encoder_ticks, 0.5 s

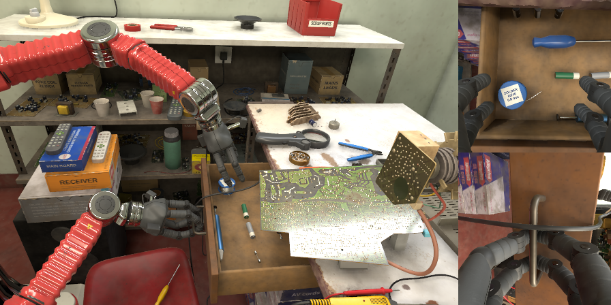R joints 47 8 -57 99 -28 -67 59, 670 32 27, 93 10 -34, 34 4 94, 0, tips 18 -6 146, 18 4 145, -18 5 145, -18 -5 145. L joints 122 23 -116 72 -89 58 -39, 775 154 114, 41 0 -91, 0 -100 0, 99, tips 18 58 147, 18 -57 147, -18 -58 147, -18 57 147. Torso joints 180. Camera 649 -573 629, 13 84 -53, 99 -12 5
2578,2137,1402,3177,1727,1290,2721,0,18,-6,146,18,4,145,-18,5,145,-18,-5,145,3431,2305,723,2864,1030,2712,1608,99,18,58,147,18,-57,147,-18,-58,147,-18,57,147,180

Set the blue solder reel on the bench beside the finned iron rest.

2605,2136,1406,3219,1745,1251,2695,0,18,21,129,18,-29,121,-18,-29,121,-18,28,121,3482,2316,724,2892,1043,2729,1614,100,18,59,147,18,-58,147,-18,-58,147,-18,58,147,160
